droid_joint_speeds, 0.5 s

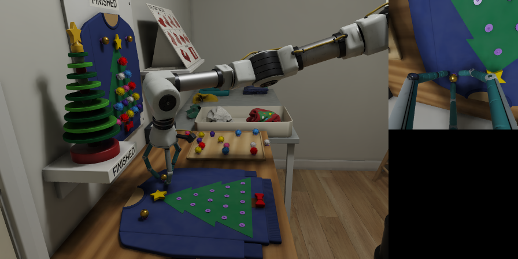R joints 73 5 -67 44 -135 92 155, 715 -54 852, 14 -26 -96, 52 84 -15, 32, tips 0 -23 199, 20 11 199, -19 11 199. Torso joints 386. Base. Camera 466 717 1281, 17 -93 -32, -98 -16 -6

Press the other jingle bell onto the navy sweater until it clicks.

[0.04, 0.01, 0.01, 0.04, 0.02, 0.06, 0.00, 0.87, 0.000, 0.010, 0.000, -0.005, -0.004, 0.000, 0.010, -0.005, 0.000, 0.000, 0.000, 0.000, 0.000]
